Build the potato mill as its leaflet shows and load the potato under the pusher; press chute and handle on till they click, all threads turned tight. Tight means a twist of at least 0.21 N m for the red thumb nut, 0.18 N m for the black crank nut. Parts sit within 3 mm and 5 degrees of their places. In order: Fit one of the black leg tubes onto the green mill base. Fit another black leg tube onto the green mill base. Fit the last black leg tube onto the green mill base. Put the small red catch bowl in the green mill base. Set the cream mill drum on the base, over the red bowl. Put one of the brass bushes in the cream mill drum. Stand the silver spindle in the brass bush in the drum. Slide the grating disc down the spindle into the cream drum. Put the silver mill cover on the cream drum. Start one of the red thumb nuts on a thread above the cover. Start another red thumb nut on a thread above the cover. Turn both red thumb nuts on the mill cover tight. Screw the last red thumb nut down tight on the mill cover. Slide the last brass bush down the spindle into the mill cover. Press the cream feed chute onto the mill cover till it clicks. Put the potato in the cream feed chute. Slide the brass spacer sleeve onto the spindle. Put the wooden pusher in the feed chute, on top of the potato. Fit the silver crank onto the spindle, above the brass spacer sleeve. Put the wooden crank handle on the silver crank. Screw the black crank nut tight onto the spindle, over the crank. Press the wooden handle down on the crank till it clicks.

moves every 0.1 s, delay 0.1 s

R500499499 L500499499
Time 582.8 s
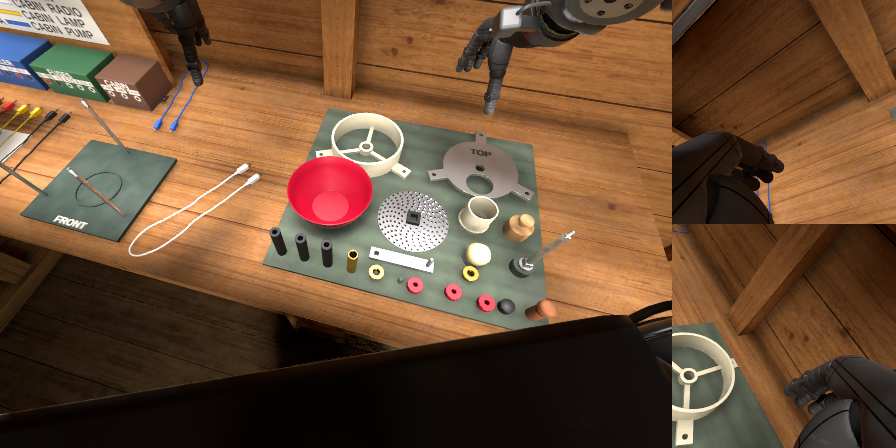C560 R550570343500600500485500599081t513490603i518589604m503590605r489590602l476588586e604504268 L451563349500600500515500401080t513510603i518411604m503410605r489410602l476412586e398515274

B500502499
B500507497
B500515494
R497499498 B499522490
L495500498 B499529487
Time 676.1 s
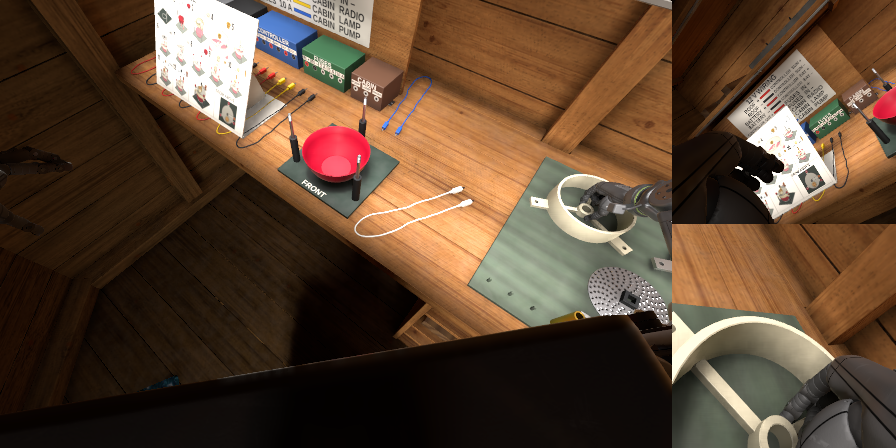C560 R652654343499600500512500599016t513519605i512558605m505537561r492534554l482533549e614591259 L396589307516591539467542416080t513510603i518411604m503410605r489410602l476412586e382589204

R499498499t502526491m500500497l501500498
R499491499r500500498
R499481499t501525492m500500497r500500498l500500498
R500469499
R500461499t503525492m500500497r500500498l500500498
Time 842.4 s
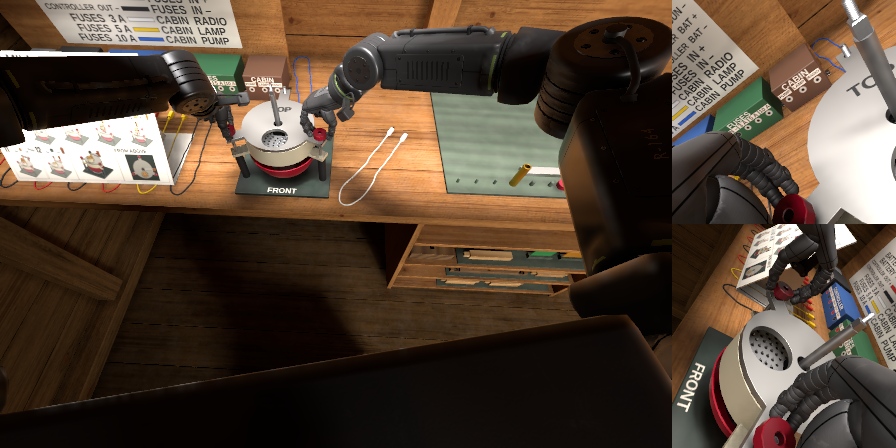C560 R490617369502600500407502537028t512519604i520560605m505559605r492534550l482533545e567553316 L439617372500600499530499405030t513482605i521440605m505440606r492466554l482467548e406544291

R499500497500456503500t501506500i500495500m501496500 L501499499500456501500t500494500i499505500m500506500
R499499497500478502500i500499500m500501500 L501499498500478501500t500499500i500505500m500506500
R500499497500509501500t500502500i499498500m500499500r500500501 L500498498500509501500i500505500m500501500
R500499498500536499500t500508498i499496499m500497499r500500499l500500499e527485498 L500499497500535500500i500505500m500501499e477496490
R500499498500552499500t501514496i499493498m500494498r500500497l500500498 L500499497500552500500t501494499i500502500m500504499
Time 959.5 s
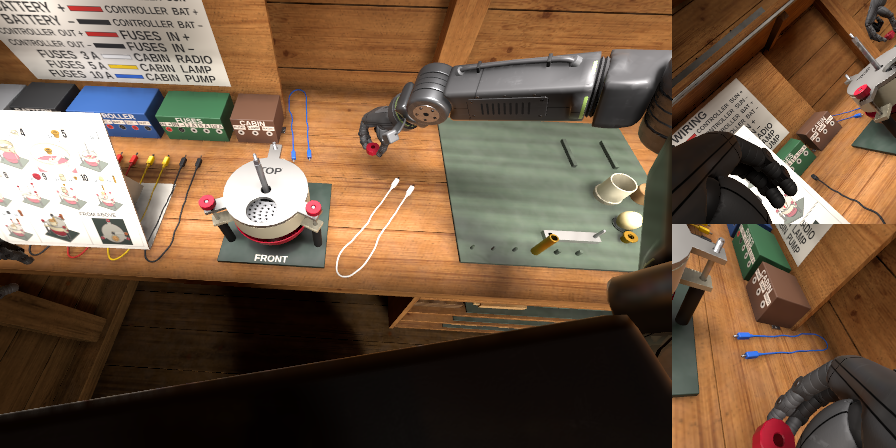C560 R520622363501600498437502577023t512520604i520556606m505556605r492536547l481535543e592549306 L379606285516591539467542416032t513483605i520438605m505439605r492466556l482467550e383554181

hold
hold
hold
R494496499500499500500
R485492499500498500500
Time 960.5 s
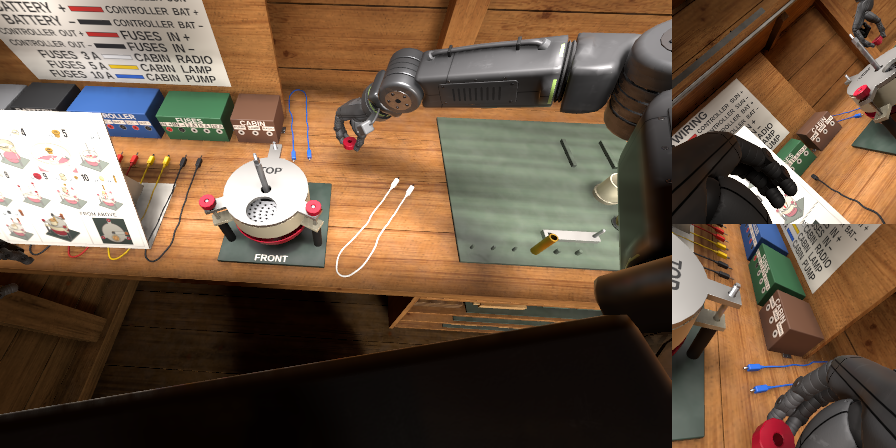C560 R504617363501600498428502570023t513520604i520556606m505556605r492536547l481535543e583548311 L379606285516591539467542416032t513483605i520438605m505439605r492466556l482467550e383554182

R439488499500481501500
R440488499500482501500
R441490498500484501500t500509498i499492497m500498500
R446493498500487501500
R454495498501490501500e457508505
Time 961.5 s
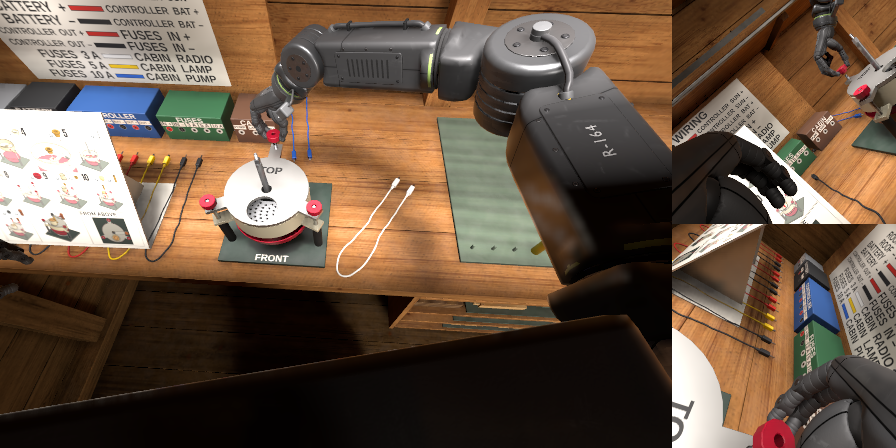C560 R466612363501600498410502543023t512520604i520555605m505556605r492536547l481535543e550552318 L380606285516591539467542416032t513483605i520438605m505439605r492466556l482467550e384554181

hold
hold
R502500499501500500500
R502501498502499501500
R502502498
R502502498
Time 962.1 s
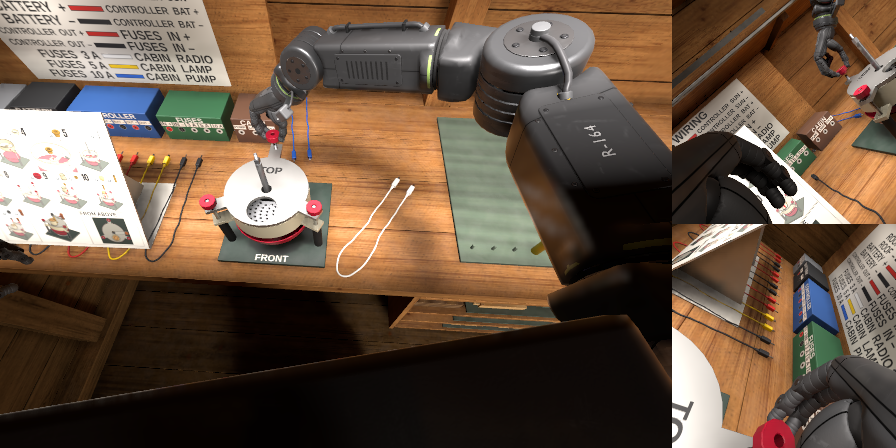C560 R466612363501600499410501543023t512520604i520555605m505556605r492536547l481535543e550552318 L380606285516591539467542416032t513483605i520438605m505439605r492466556l482467550e384554181

R502503499
R501504499
R501505499
R501504499
R502503499
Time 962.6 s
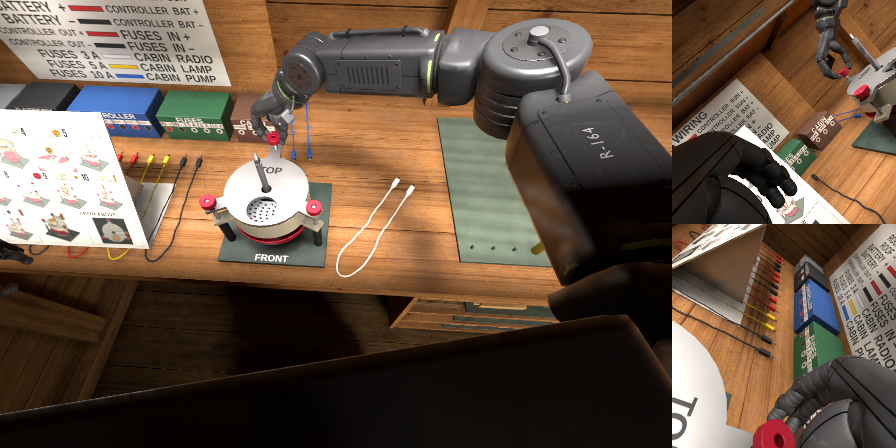C560 R466614363500600500409500542023t512520604i520555605m505556605r492536547l481535543e551553318 L379606285516591539467542416032t513483605i520438605m505439605r492466556l482467550e384554181

hold
Rt502509498i499493498
hold
hold
R501503499
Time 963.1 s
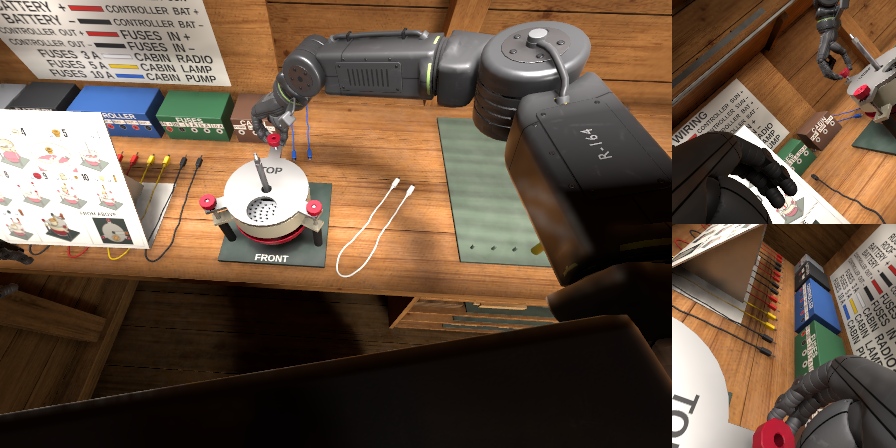C560 R466615363500600500409500542023t513520604i520555605m505556605r492536547l481535543e551553318 L380606285516591539467542416032t513483605i520438605m505439605r492466556l482467550e384554181

R501505499
R501505499
hold
hold
hold
R502500499500519500500t502513497i498491498m500495498
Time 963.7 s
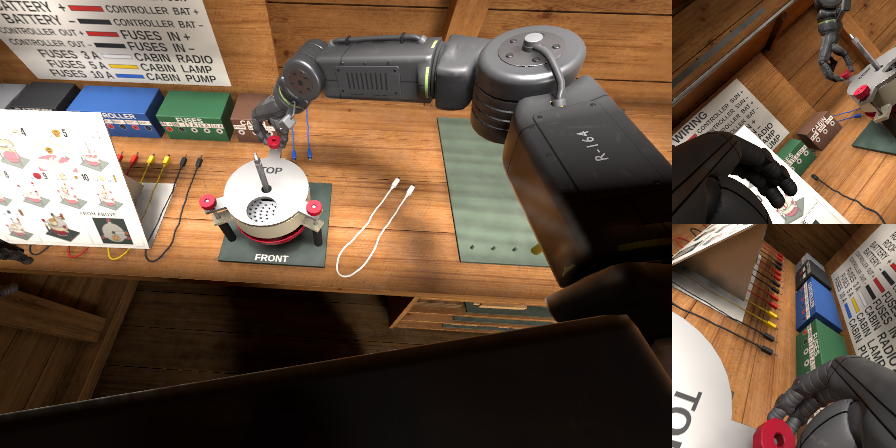C560 R466616363500600500409500542023t513520604i520556605m505556605r492536547l481535543e550554318 L380606285516591539467542416032t513483605i520438605m505439605r492466556l482467550e384554181

R502500499500538499500t502515496i498490497m500494497e493482500
R502500498500553499500m500494498
R501500499501559500500t502514497i499489497
R501499499502562501500
R501499499502563500500e459498495
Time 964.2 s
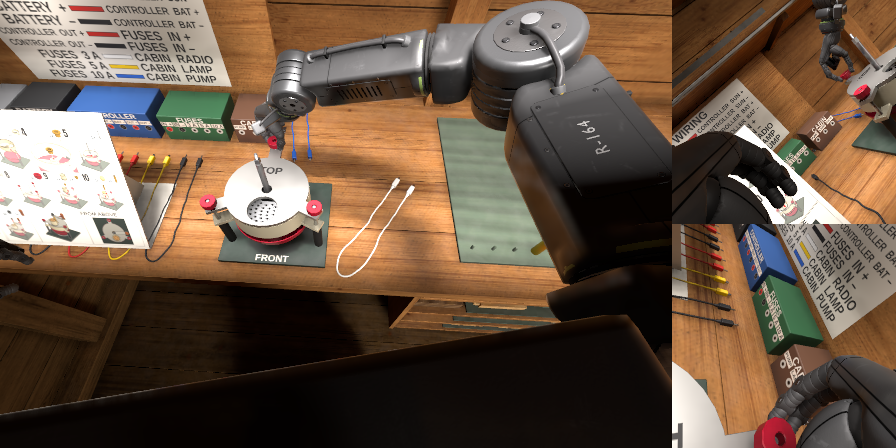C560 R466617363501600498441502581022t512521604i520556605m505556605r492536547l481535543e547549318 L380607285516591539467542416032t513483605i520438605m505439605r492466556l482467550e384554181

R501499499502564500500
R500499499501563499500t502512497i498491497m500495498e449515490
R501499498501548499500t501506499i499497499m500499499
R501499498501528499500t500501500i500501500m500501500
R502499498501497500500t501500500i500502500m500502500e505511501
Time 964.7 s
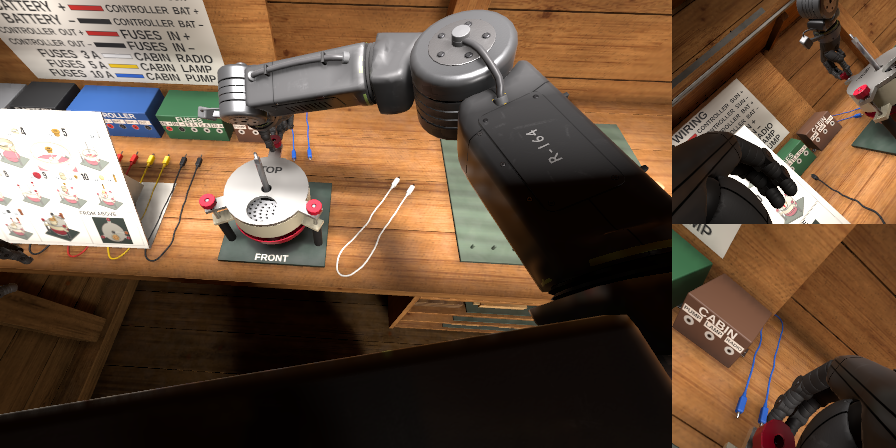C560 R466616363500600499528501596023t512519605i520555605m505556605r492536547l481535543e529551315 L380606285516591539467542416032t513483605i520438605m505439605r492466556l482467550e384554182

R502499498500469500500t501499500i500503500m500502500
R502500499500450500500t501498500i500503500m500502500
R502500499500442500500m500502500
R501499498500439501500t500500499i500502500m500502500r500500501l500500501e544500505
R501498498500438501500t500501500l501498502
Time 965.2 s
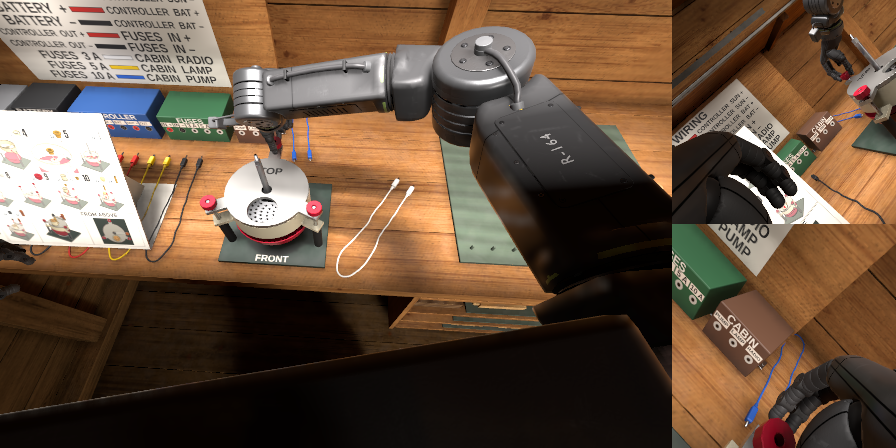C560 R466617363501600499487501599029t512518605i520559605m505559605r492536547l481535543e540554318 L380607285516591539467542416032t513483605i520438605m505439605r492466556l482467550e384554182

R501498499500437501500r500498505l501498503
R502498500500437502500r500499504l500499502
R502498501500438502500l500500502
R501498501500438503500r500500502
R500498500500438503500
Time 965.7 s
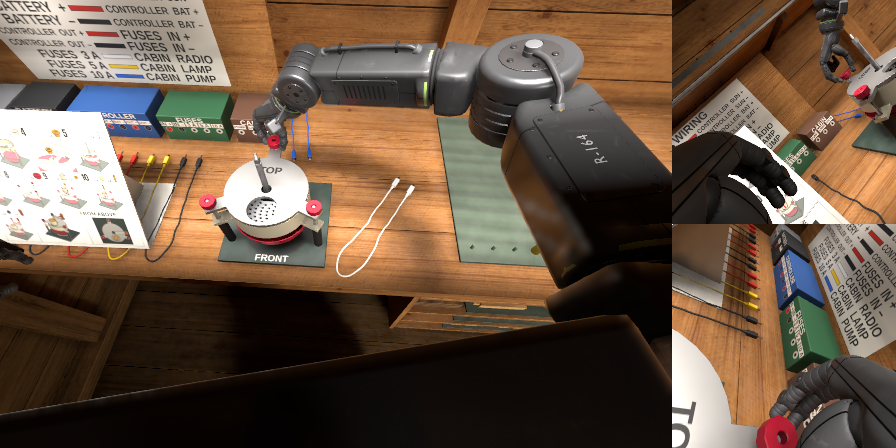C560 R466617363503600499410503544029t512518605i520561605m505560605r492535552l482533546e550560318 L379606285516591539467542416032t513483605i520438605m505439605r492466556l482467550e384554181

R500499499500439503500t500502500i500498500m500498500r500499504l501500504e454520495
R500499498500452503500t500506500i500495500m500495500
Rr500500502
R501498498500503501500t500505500i499500500m501500500
R502499498501531500500t500505498i499498499m500499499e532490506
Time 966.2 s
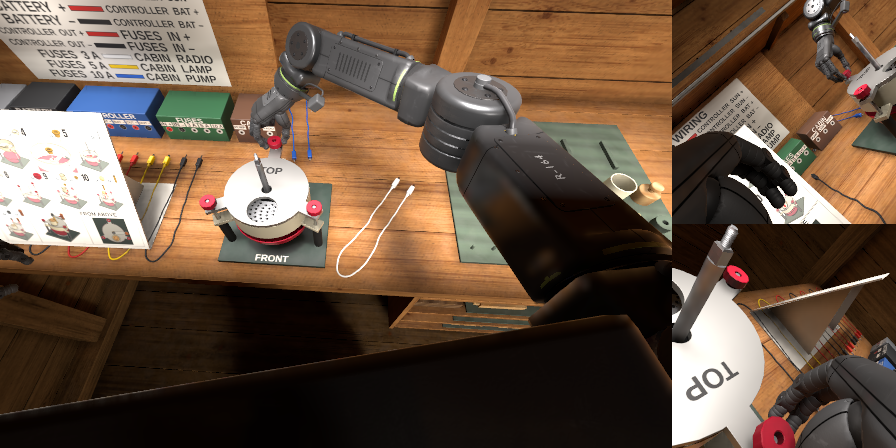C560 R466617363500600500402500479024t512521605i521558606m505557606r492534556l482533550e539565316 L380607285516591539467542416032t513483605i520438605m505439605r492466556l482467550e384554181

R503499498501550500500t501511497i499495499m500496498r500500498l500500498
R502499497500558501500t502515495i499492498m500493497
R501499496500560502500i499491498r500500497
R500499497500560502500m500493498l500500498
R500498497501560502500t504513496r500500498
